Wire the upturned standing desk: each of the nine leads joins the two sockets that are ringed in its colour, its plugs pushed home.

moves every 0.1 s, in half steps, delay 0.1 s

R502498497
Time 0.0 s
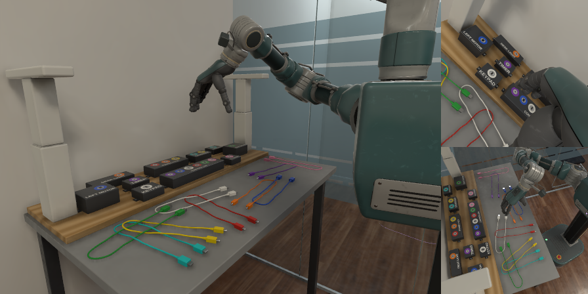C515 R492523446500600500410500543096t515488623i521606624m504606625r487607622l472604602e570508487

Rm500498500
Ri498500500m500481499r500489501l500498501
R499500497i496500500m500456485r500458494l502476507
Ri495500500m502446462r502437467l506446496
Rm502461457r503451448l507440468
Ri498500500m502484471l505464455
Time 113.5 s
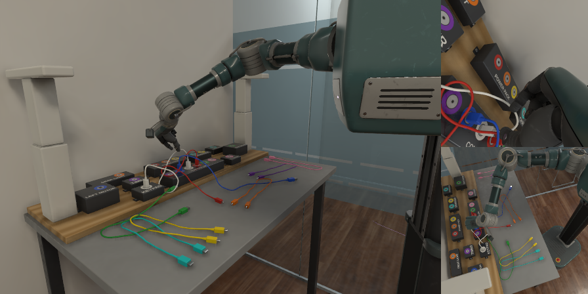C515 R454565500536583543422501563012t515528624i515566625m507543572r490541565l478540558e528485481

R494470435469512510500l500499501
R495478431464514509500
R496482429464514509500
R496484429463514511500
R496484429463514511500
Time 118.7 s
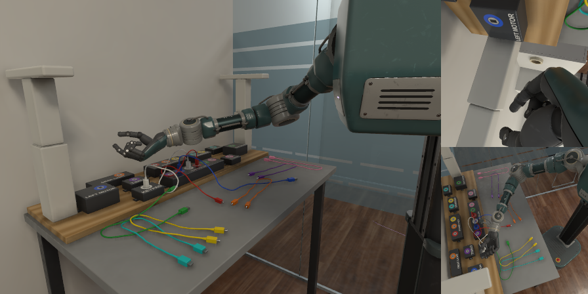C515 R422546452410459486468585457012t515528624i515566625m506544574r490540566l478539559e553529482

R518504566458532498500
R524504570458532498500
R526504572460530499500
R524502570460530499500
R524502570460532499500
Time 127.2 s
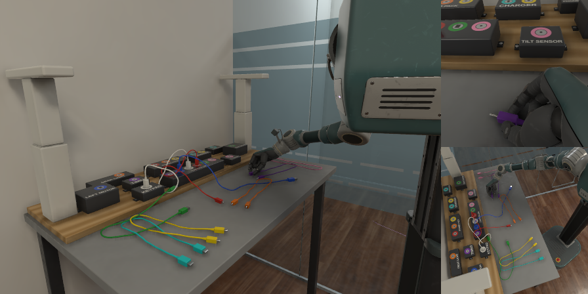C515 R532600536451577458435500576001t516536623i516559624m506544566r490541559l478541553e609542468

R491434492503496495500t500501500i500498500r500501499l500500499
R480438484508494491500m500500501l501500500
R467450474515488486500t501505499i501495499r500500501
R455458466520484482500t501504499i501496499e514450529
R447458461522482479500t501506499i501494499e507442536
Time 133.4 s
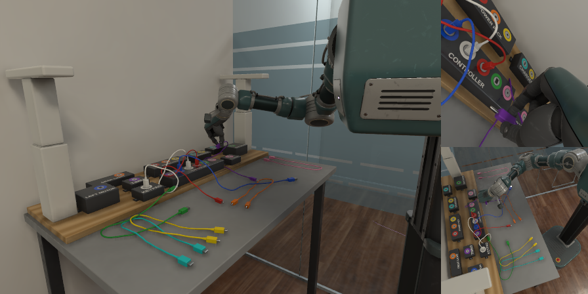C515 R498563512525593528427500568002t517535625i516559625m506544566r490542558l478541553e585529485

R578498528487534515500
R578508528487534515500
R578524528489534516500t501506498
R573554524491532516500
R566580521494528513500e551540455
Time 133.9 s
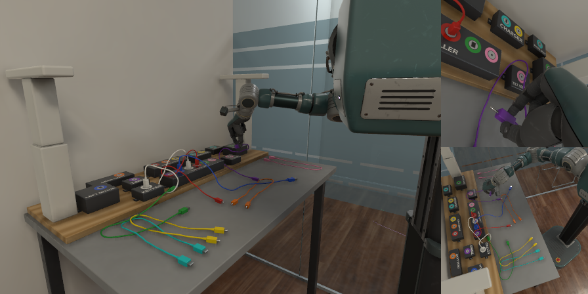C515 R517566519516598509451500587001t517535624i516559625m506544566r490542558l478541553e603526482

R547600513497520508500t500507498i501493498m500500499e531540458
R527606507499512504500t500505499i501495499e514540466
R511606498t500506498i501494498
R504596498t501507498i501493498
R501570496t501509497i501492497m500501499r499501499l501501499
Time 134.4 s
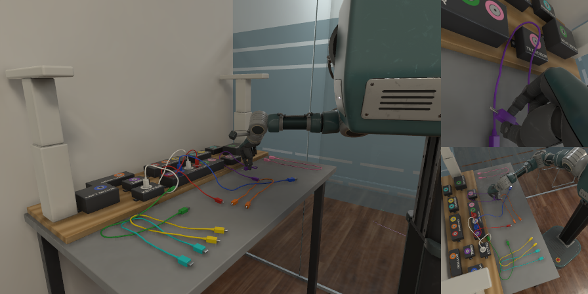C515 R525592521512599505462500593001t517535624i516559625m507544565r490542558l478541553e610536472

R499542497t501510497i501491497
R499518497t501509497i501492497m500501498r500501498l500501498
Rt501505499i501495499m500500499r500500499l500500499
R502502497m500499501r500500501l500500501
hold
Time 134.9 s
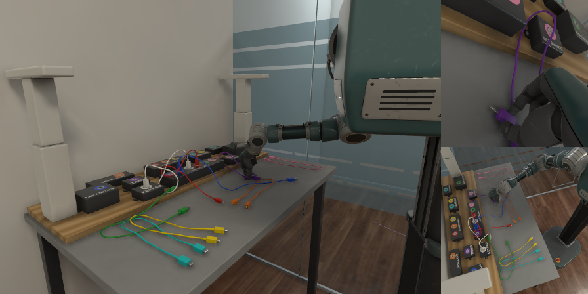C515 R525600521512599505462500593002t517535624i516559625m507545563r490543556l478542551e608541469

Ri501494498
Rt501507498i501493497
Rt501506498i501494498r500500499
Rt500502500i500498500r500500499
R499498497t500499500i500501500r500499500
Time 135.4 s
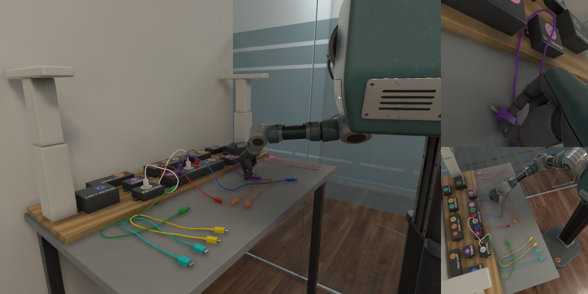C515 R525601521511599505462500593001t517535624i516559625m507544565r490543558l478542553e608541469

Rt500498500i500501500r500500501
Rt500498500i500502500
Rt500497500i499503500r500501500
Rt500495500i499505500m500500501r500500501l500499501
Rt499496500m500501503r500498503
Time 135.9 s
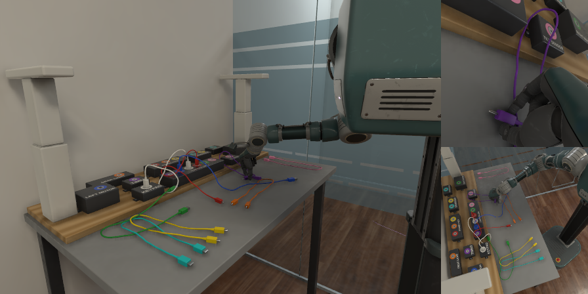C515 R525601521512599505462500593007t517531625i516563625m507544565r490543558l478542553e608541469

Rm500500504r500499503l501498505
Rm500500504r500501503l501499504
Rm500501504r500501503l500500503
Rt499500500m500500502r500500502l500500502
R501494498m499500502r500500502
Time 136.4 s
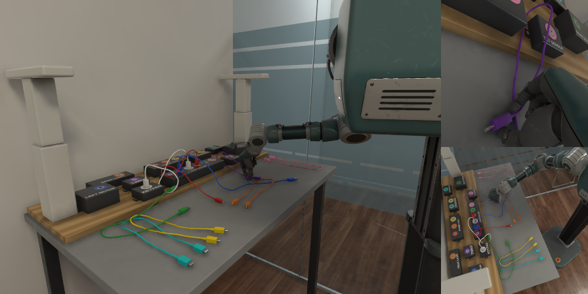C515 R525601521512599505462500593012t516528625i515566625m507545570r490542563l478540558e608541469

R501480498m499500502r500499501
R501464498r500499501l501500501
R503442499499498502500m500500502r500499501
R507432500498498503500r500499501
R522442503495496511500r500499501
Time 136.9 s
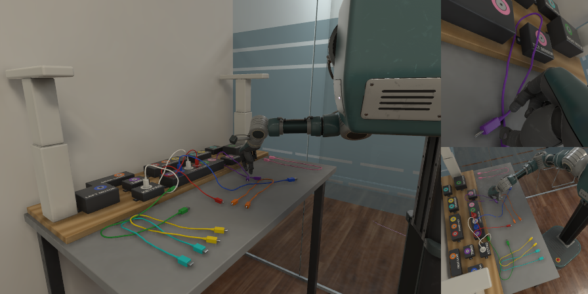C515 R525592521511599505461500592012t515528625i515566625m506544573r490541565l479539559e610538471

R538464502492492519500m500499501e557472484
R554476506487488525500e573476465
R563480507484486530500e576482453
R565484508483486532500e569482453
R560488508484488530500e555480463
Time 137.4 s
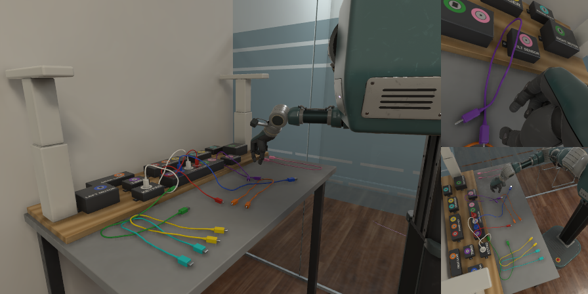C515 R536584523490599494453501588011t515528625i515566625m506543574r490540566l479539560e625532465

R544506506490490522500e535486474
R529528503493494514500
R512538501
R504538498
R498522496500500500500
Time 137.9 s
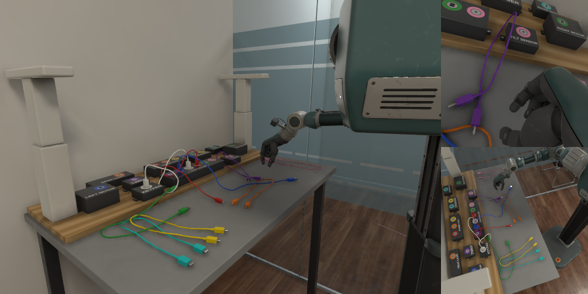C515 R544588524477596486447500585011t515528625i515566625m506543574r490540566l479539560e633530458

R499508497
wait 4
R497498498
hold
R497500498
hold
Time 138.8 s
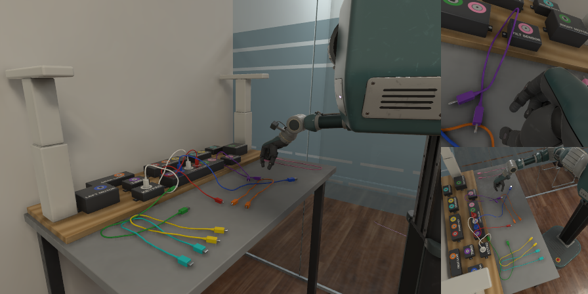C515 R544590524477596486447500585011t515528625i515566625m506543574r490540566l479539560e632531458

hold
hold
R497498493500496500500
R495498487499488502500
R493498475499478502500
R491498464499472502500
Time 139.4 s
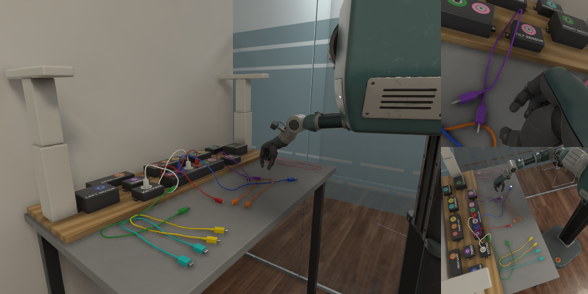C515 R544590523477596485446500584011t515528625i515566625m506543574r490540566l479539560e633530458

R488498458499466502500
R488498455497462501500
R486498454497460501500
R486498454496462502500
R486498454496462502500
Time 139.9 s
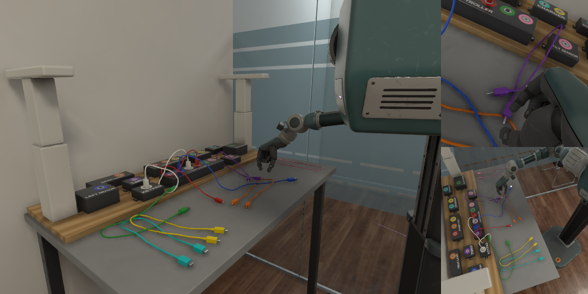C515 R541590512482596477422500562011t515528625i515566625m506543574r490540566l479539560e634525461

R486498454496462502500
R486498454497460501500
R486500454497460501500
R483498454497462501500
R484498453497462501500
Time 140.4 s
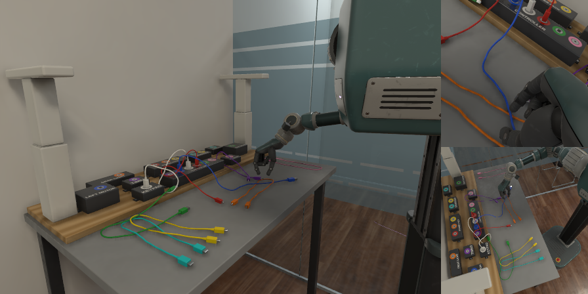C515 R538590500490595470405500532011t515528625i515566625m506543574r490540566l479539560e632525463

R486498454497462501500
R486498454497462501500e480496522
R486498454497462501500
R484498453496462499500
R484498453496462499500
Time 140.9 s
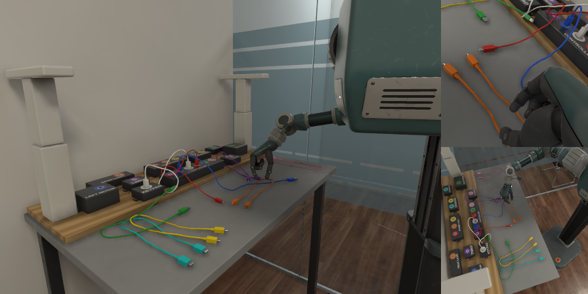C515 R535589488501594467400500498011t515528625i515566625m506543574r490540566l479539560e627525468

R484498453496462499500
R487498452497462501500
R486498454497462501500
R485498451497462501500
R484498453497462498500
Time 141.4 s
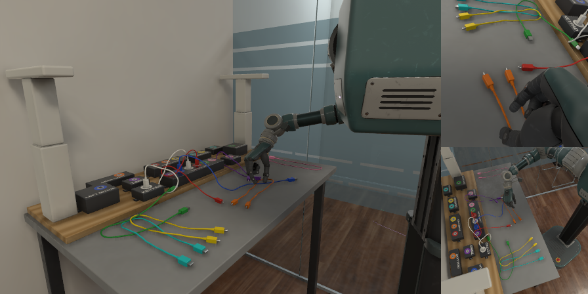C515 R531589476513593467407500464011t515528625i515566625m506543574r490540566l479539560e620524474

R485498451497462498500e456494528
R484498453498462499500
R486498454498464499500
R488498458498468499500
R491498467498476499500
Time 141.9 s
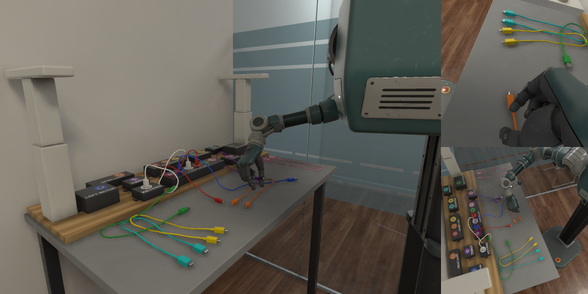C515 R528589465525593472425500434011t515528625i515566625m506543574r490540566l479539560e609524480

R496498478498484499500
R499498487
hold
hold
hold
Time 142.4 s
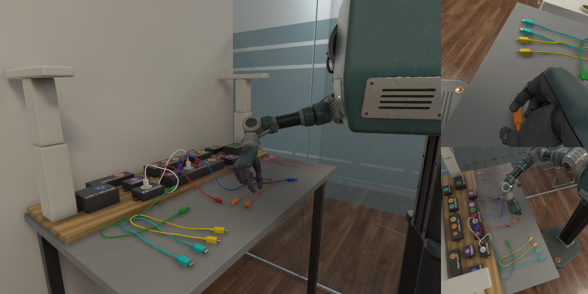C515 R527589460530592475434500425011t515528625i515566625m506543574r490540566l479539560e605526481

hold
R501500498
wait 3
B500498500
B502493500
B504486500
B506478500
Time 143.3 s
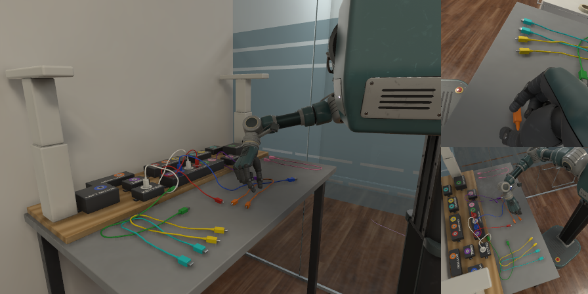C515 R527589461529592475434500425011t515528625i515566625m506543574r490540566l479539560e605526482

B507470500
B508464500
B510459500
B511456500
B512453500
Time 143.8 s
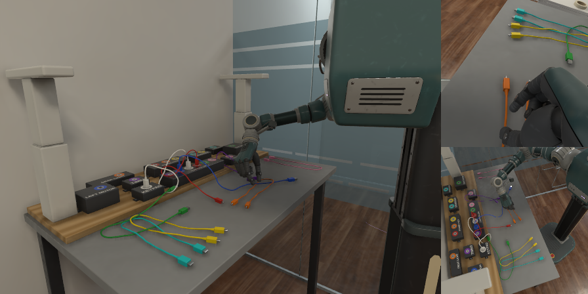C515 R529589480529592474434500425011t515528625i515566625m506543574r490540566l479539560e606526498

B512452500
B512451500
B511452500
B511455500
B510459500
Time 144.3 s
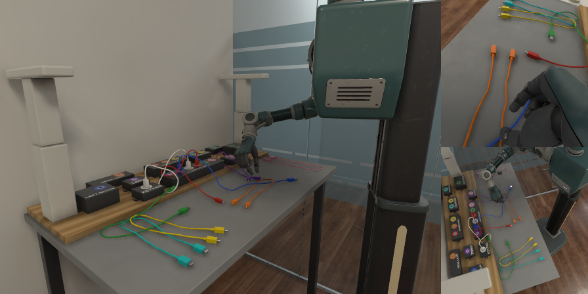C515 R530589506529592474434500425011t515528625i515566625m506543574r490540566l479539560e608526524

B509464500
B508469500
B506475500
B504482500
B502490500
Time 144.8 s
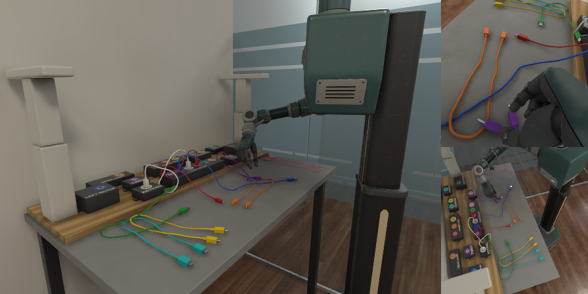C515 R531589523529592474434500425011t515528625i515566625m506543574r490540566l479539560e609526543

hold
hold
R502500497
hold
hold
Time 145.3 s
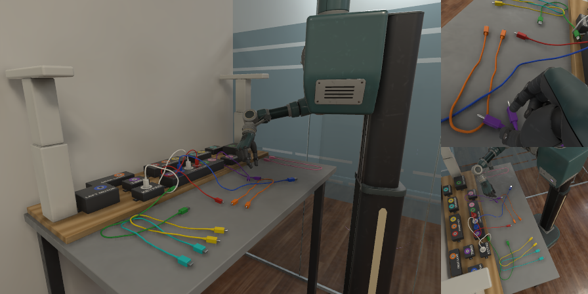C515 R532589524529592474434500425011t515528625i515566625m506543574r490540566l479539560e609526545

hold
hold
hold
R503512492491500489500
R504526488482498477500
R503534485476498471500
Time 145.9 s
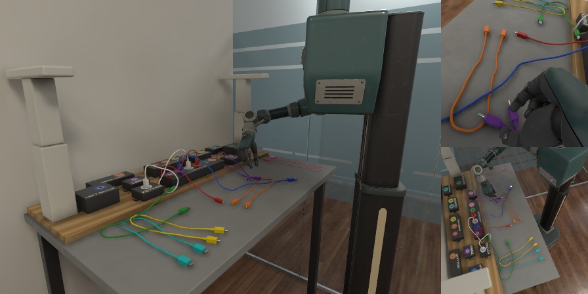C515 R532590524532591472434500425011t515528625i515566625m506543574r490540566l479539560e608527545

R503532485476498471500
R504532488475498473500
R502532490477496474500
R502530494485498483500
R501524496
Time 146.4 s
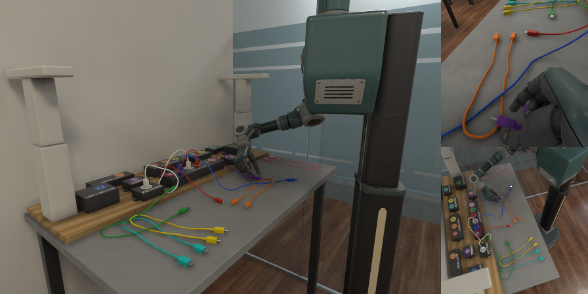C515 R534598521553572455436500424011t515528625i515566625m506543574r490540566l479539560e595539541

R504514498
hold
Ri500499500
R501500498
Rt500503500i500497500
Rt500505500i500495500
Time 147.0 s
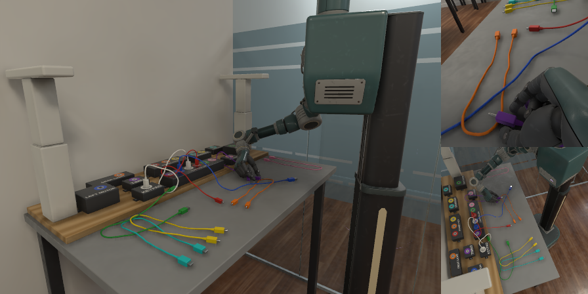C515 R534601521555569454436500423011t515529625i515566625m506543574r490540566l479539560e593541540

Rt499505500i500495500
Rt499505500i500494500
Rt499505500i500494500
Rt500506500i501494500
Rt500505498i501495498
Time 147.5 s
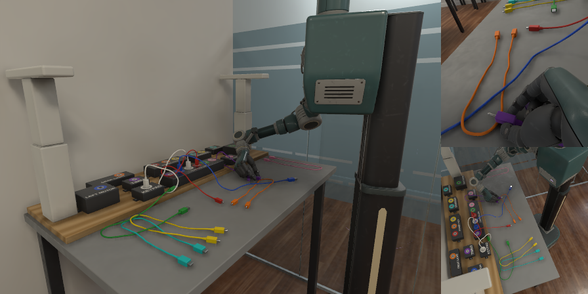C515 R534601521555569454436500423002t516534625i516559626m506543574r490540566l479539560e593541540

Rt500512495i502488495m500500497r500500498l500500498
Rt501516493i503484493r500500497
Rt500512496i502489496m500500497r500500497l500500497
R499496497t500509498i501491498m500500497r500500497
R499484497m500500497r500500497l501501498
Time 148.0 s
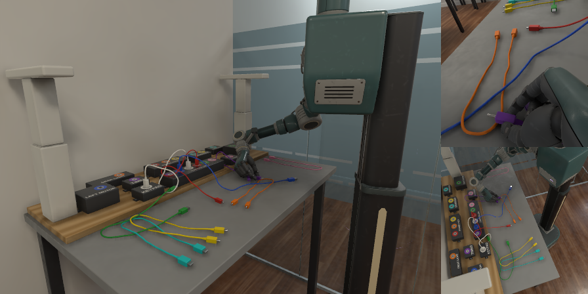C515 R534601521555569454436500423001t516535624i516558625m506543572r490540564l479540558e593541540

R498466499i501491497m500500497r500500497l501501498
R497446498502500501500m500500497r500500497l500500498
R492436497504502505500t501511497i502490497m500500497l500500498
R479440492509506511500
R466452486515512517500m500500497r500501498l500501498
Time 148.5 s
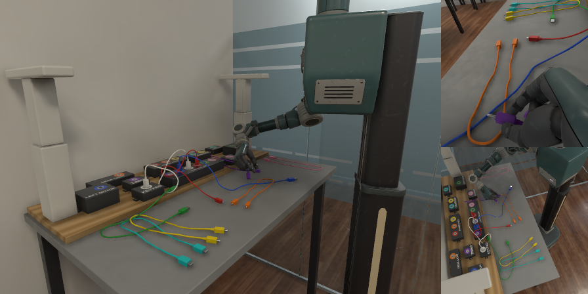C515 R533592520554571454435500424001t515535625i516558626m506544567r490540559l479540554e596537543

R452458481521514522500
R446460480524516524500
R442462479526518525500m500501499r499502499
R443464477526518525500
R441466476527518524500
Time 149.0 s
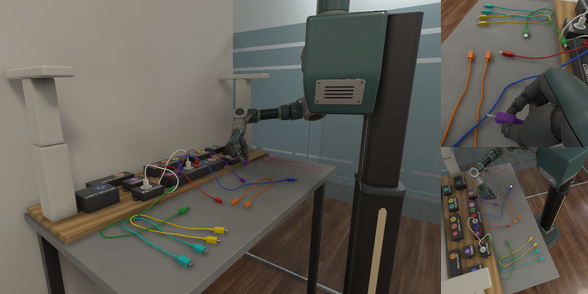C515 R520581517534587464426501433001t515535625i516558626m506544564r490541557l478541552e600532545

R441468476529518525500
R441470476530518523500
R441472476531518522500t501511497i501489496
R442474474530516521500t501510497l500501499
R442476474531516519500
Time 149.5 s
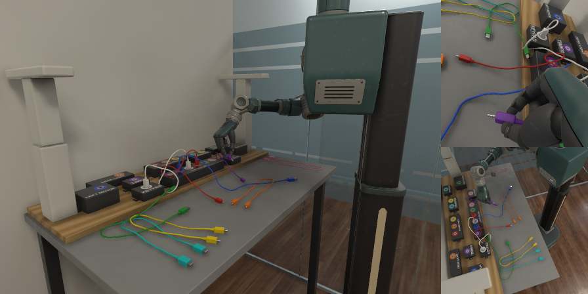C515 R504574512511598485416501446001t515535625i516558626m506545563r490542556l478541552e598532546

R441478473533518518500i502490497
R441480473533518518500
R441484473535518517500t501511497i502489497
R439486475533518516500t500510497i501490497
R439486475534516514500t500511497i501489496
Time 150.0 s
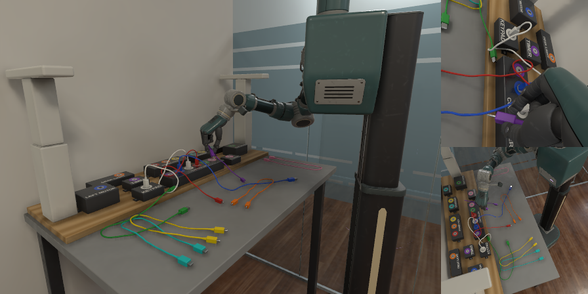C515 R487569507495599513409501459001t515535625i516558626m506545563r490542556l478542551e585540542

R441488473535516512500t500510497
R441492473538518512500t501511497
R441494473538518512500t501513496i502487496
R439496475536516511500t501515495i502486495
R439498475536516508500t501513496i502487496r500501499
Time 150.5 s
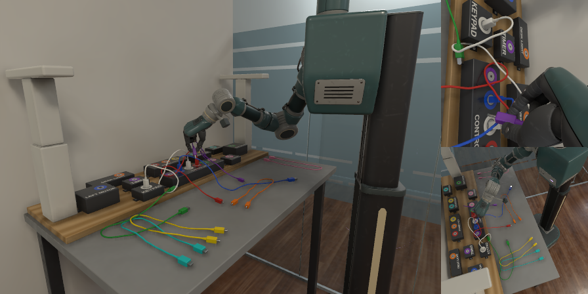C515 R471566502489589544403500475001t515535625i516558626m506545563r490542556l478542551e564550530

R439500475537518506500t501511496i502489496
R438502474537518506500
R442504474537516506500t501510497i502490496
R448510476533514506500
R461526483525510503500i501490497
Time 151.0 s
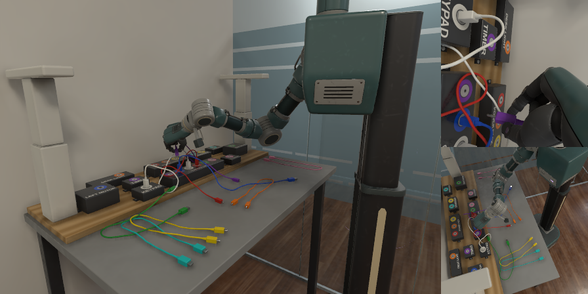C515 R455566497494570571400501491001t515535624i516558626m506545563r490543556l478542551e543553515

R476544488516506501500
R491548496
R499540497r500500501
R501522498
hold
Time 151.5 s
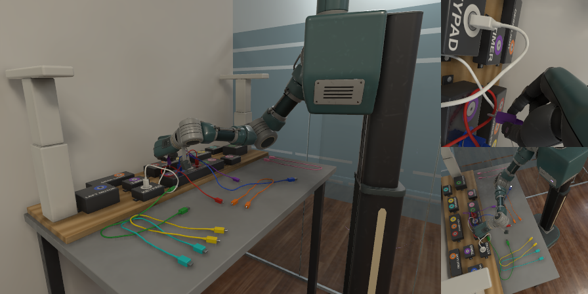C515 R448575496497560580400500496001t515535624i516558626m506545563r490543556l478542551e539554508

hold
hold
R504464498502500504500
R503436495504500508500
R503446482505500511500
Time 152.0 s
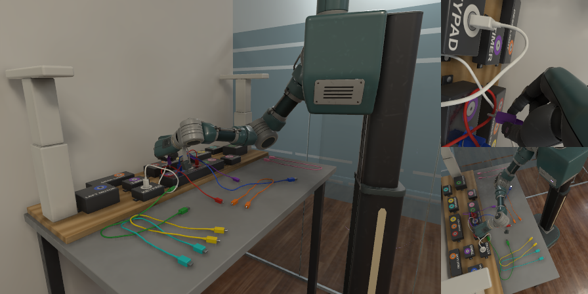C515 R449572495496560580400498496001t515535624i516558626m506545563r490543557l478542551e539554508

R503486471504500508500
R504534473t501511497i502489496
R502566487502500501500t501510497
R502564497i502490497
R502542504t500510497e508504503
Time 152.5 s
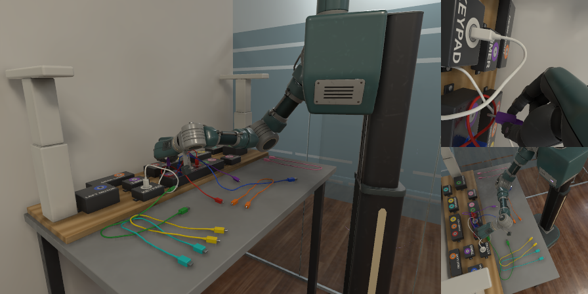C515 R449576491493558581400494496001t515535625i516558626m506545563r490543557l478542551e540556505

R503518524
R507506549
R508500562
R510498556
R503496514
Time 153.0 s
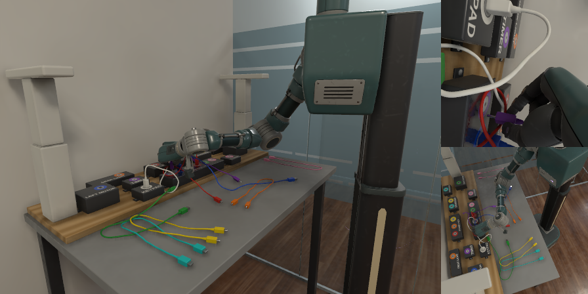C515 R450580502493558581400494496001t514535625i516558626m506545563r490543557l478542551e544555511

R497496469
R495496448
R496496453
R500498468
R505500479
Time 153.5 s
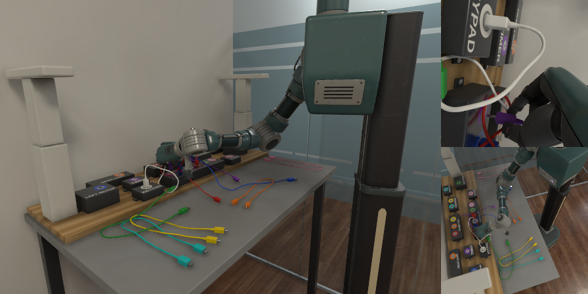C515 R449579495493558581400494496001t514535624i516558626m506545563r490543557l478542551e542556508

R504504491
R501504498
R498504503t502510497e495494507
R497504505
R497502505
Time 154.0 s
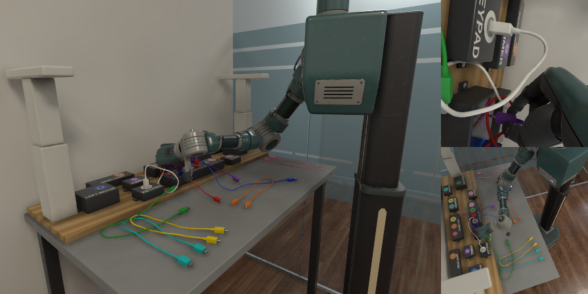C515 R449580494493558581400494496001t514535625i516558626m506545563r490543557l478542551e542556507

R501502503
R501504498t502512497i501488496
R502506497t502511497i501489496r500500499
R503506495t503513496i502487495
R505506496t504514496i503485495
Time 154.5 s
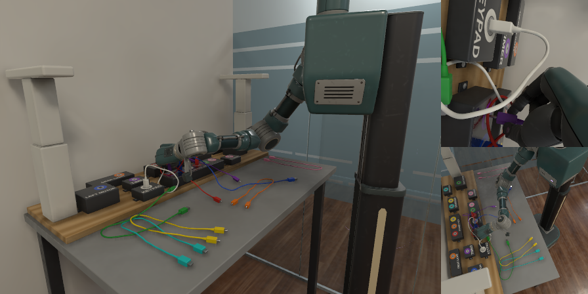C515 R449581495493558581400494496001t513536624i516559626m506545563r490543556l478542551e542556507

R505506496t504516495i503483494
Rt505517494i503482493
Rt505518493i503479492
hold
Rt505519493
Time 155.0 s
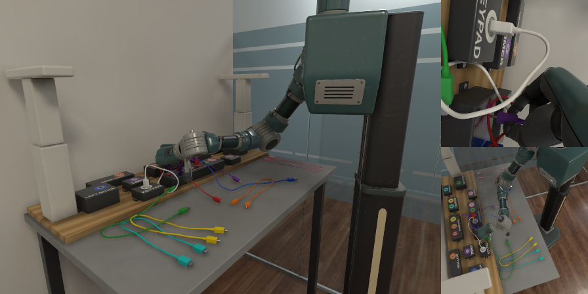C515 R449581494493558581400493496000t513537624i516559626m506545563r490543556l478542551e542556507

R506506499500494500500i504478491
R506508499500490500500
R506508499501500498500
R502510497499514497500t506519493
R501510496499516497500
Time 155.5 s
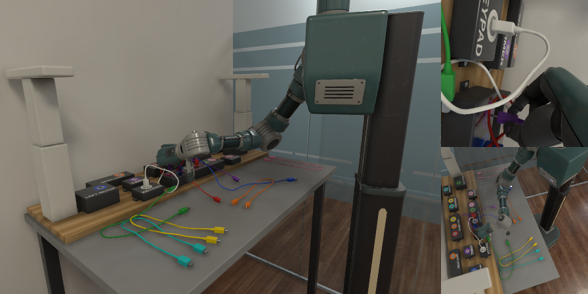C515 R449581495492557582400493495000t513537624i516559626m506545563r490543556l478542551e543556508

hold
R506508499
R506508502500500500500
hold
hold
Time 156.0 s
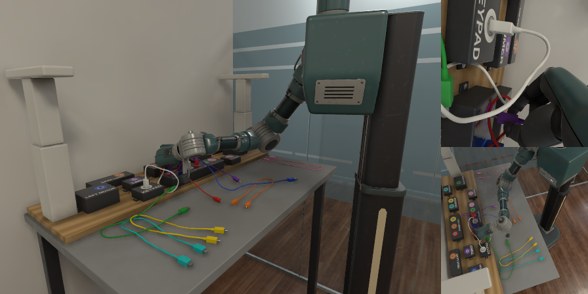C515 R449581494496557582400493500000t513537624i516559626m506545563r490543556l478542551e541556505

hold
R504502498
R502494497500500500500t507519493i504479492
R503492495500496500500
R506492492501492498500
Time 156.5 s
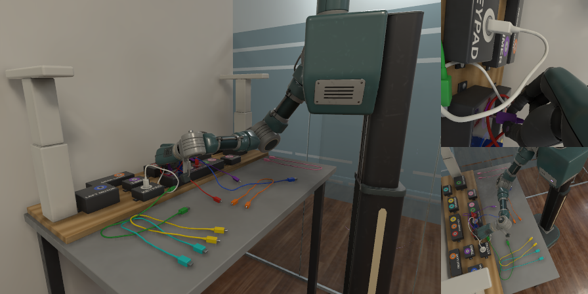C515 R449580494495557582400493500000t515537624i518558626m506545563r490543556l478542551e541556506

R505496493t503516495i500482493
R500500500500498500500t502511497i498488496m500501499
R498504503t502509497i498489496
R497504505
R498502503i501490497m500499501
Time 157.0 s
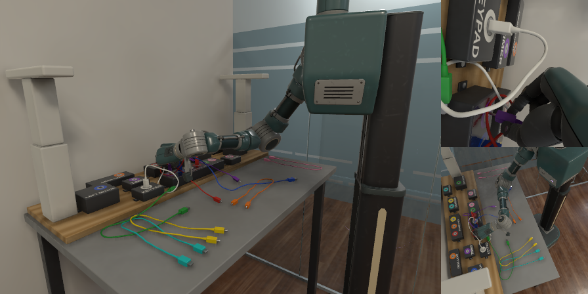C515 R449580494493557582400494496002t516535625i516558626m506546562r490543556l478542551e542556507

R499504504
R500504500
R502504497t503511497i502489496
R505506493t503513496i502487495
R506508495t503514496i502485495
